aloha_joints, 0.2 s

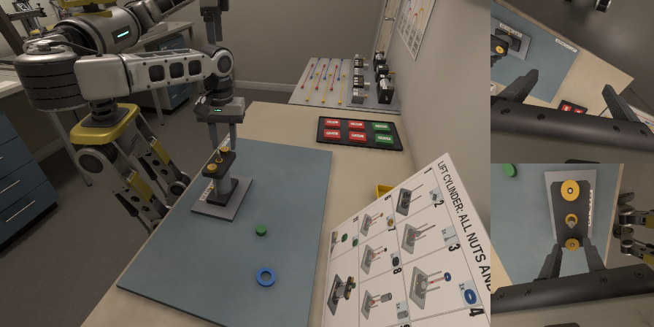R joints 97 58 -101 103 -88 85 139, 443 -278 163, 0 0 -100, -100 7 0, 37. L joints 112 8 -83 82 -69 103 -102, 403 -26 359, 0 0 -100, 0 100 0, 110. Torso joints 430. Base. Camera 553 -843 526, -8 80 -60, 100 7 -5
[1.955, 0.136, -1.443, 1.427, -1.211, 1.792, -1.785, 1.00, 1.687, 1.008, -1.759, 1.791, -1.530, 1.475, 2.420, 0.33, 0.430, 0.000, 0.000, 0.000]

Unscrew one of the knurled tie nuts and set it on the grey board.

[1.959, 0.135, -1.441, 1.423, -1.208, 1.796, -1.787, 1.00, 1.689, 1.005, -1.795, 1.792, -1.538, 1.439, 2.422, 0.33, 0.428, 0.000, 0.000, 0.000]
